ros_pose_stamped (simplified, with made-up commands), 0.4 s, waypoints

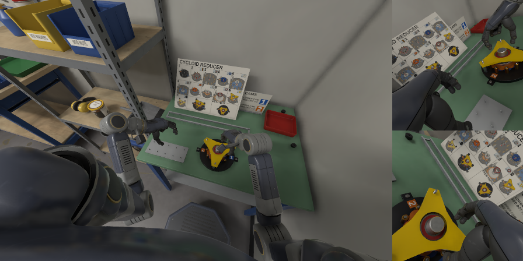R 451 -38 73, 0 0 -100, 88 48 0, 65, tips 15 7 124, 23 86 125, 7 86 126, -10 40 65, -21 39 58. L 389 238 127, 4 -25 -97, -86 48 -16, 64, tips 15 -7 124, 24 -86 126, 6 -86 125, -10 -40 66, -22 -39 60. Base. Head 16 54. Camera 103 21 643, 56 16 -81, 28 -96 0
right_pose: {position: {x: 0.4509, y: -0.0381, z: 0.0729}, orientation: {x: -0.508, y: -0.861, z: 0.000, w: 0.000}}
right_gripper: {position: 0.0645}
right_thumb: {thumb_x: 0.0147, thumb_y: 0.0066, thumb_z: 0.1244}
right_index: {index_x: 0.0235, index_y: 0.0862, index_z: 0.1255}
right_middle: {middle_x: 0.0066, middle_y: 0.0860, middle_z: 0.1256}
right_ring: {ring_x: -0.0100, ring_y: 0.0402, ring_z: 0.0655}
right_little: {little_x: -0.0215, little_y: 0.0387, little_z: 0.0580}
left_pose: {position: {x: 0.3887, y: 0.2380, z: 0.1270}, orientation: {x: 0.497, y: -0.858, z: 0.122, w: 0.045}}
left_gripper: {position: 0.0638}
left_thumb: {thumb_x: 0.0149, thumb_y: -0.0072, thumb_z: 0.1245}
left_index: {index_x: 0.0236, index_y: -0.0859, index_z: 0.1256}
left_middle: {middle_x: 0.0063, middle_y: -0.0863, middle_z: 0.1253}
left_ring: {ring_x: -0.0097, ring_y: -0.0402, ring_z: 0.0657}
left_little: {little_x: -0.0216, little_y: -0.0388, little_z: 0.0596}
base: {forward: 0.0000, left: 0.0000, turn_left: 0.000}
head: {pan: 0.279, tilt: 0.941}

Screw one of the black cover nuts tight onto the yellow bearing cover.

right_pose: {position: {x: 0.4762, y: -0.1025, z: 0.0891}, orientation: {x: -0.580, y: -0.814, z: 0.000, w: 0.000}}
right_gripper: {position: 0.0423}
right_thumb: {thumb_x: 0.0153, thumb_y: 0.0183, thumb_z: 0.1244}
right_index: {index_x: 0.0235, index_y: 0.0741, index_z: 0.1255}
right_middle: {middle_x: 0.0066, middle_y: 0.0740, middle_z: 0.1256}
right_ring: {ring_x: -0.0100, ring_y: 0.0402, ring_z: 0.0664}
right_little: {little_x: -0.0206, little_y: 0.0388, little_z: 0.0595}
left_pose: {position: {x: 0.3892, y: 0.2379, z: 0.1277}, orientation: {x: 0.497, y: -0.858, z: 0.121, w: 0.046}}
left_gripper: {position: 0.0648}
left_thumb: {thumb_x: 0.0149, thumb_y: -0.0066, thumb_z: 0.1245}
left_index: {index_x: 0.0236, index_y: -0.0860, index_z: 0.1257}
left_middle: {middle_x: 0.0063, middle_y: -0.0859, middle_z: 0.1253}
left_ring: {ring_x: -0.0098, ring_y: -0.0401, ring_z: 0.0655}
left_little: {little_x: -0.0209, little_y: -0.0397, little_z: 0.0589}
base: {forward: 0.0002, left: 0.0001, turn_left: 0.000}
